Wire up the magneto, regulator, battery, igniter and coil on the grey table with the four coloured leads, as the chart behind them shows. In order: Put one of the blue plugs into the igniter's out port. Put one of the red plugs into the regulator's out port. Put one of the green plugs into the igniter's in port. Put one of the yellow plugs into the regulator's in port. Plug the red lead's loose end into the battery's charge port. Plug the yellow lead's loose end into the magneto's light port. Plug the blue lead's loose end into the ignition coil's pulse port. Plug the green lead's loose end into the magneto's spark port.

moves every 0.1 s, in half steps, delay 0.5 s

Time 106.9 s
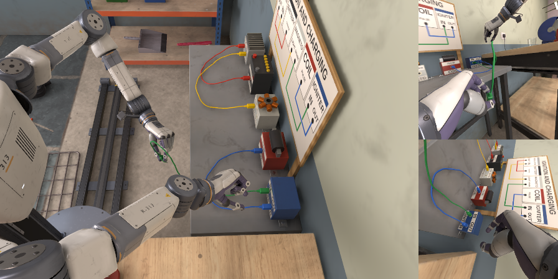C555 R529689336571567477531500595014t515527625i515568625m506543574r490540566l479539559e445611269 L467735401519567428429560538002t515465624i516441625m507454563r490457556l478458551e397665488

L574464541530508458500
L585472542534508459500
L594482540537506462500
L601490540540506466500e565484481
L609500538542506471500
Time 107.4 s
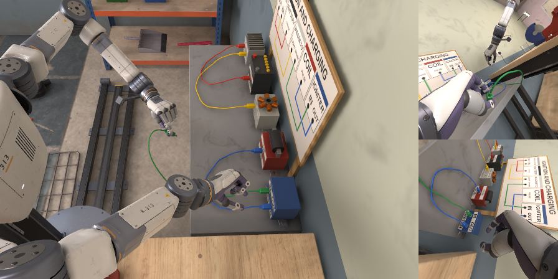C555 R529689336571567477531500595014t515527625i515568625m506543574r490540566l479539559e445611269 L477716413546564439464577553002t515465624i516441625m507454563r490457556l478458551e389660491

L615506538541504476500
L614514534538500481500
L608520529534496486500
L598526524528494490500
L587530519523492493500
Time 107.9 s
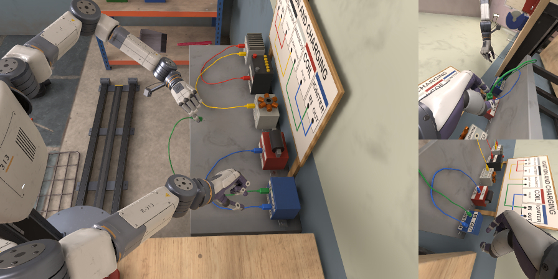C555 R529689336571567477531500595014t515527625i515568625m506543574r490540566l479539559e445611269 L503712425564564457492561579002t515465624i516441625m507454563r490457556l478458551e404657486

L572532513520492496500
L559530508516494498500
L547528505514496498500
L536524502510496497500
L519514501506496498500
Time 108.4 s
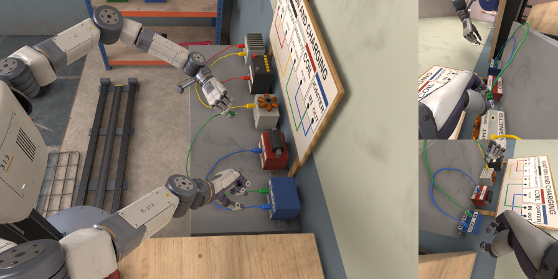C555 R529689336571567477531500595014t515527625i515568625m506543574r490540566l479539559e445611269 L531717433572565477496537593002t515465624i516441625m507454563r490457556l478458551e425659474

hold
hold
hold
hold
hold
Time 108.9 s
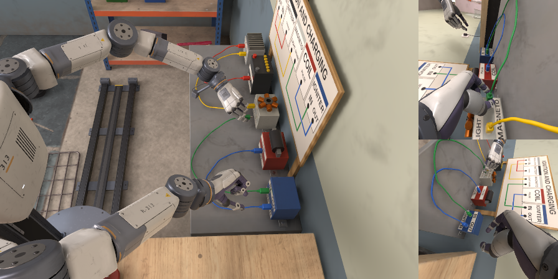C555 R529689336571567477531500595014t515527625i515568625m506543574r490540566l479539559e445611269 L543723435574566487493526596002t515465624i516441625m507454563r490457556l478458551e434663465

L509502504
L516502506
L516502504
L511500501
L508500500
L506500500
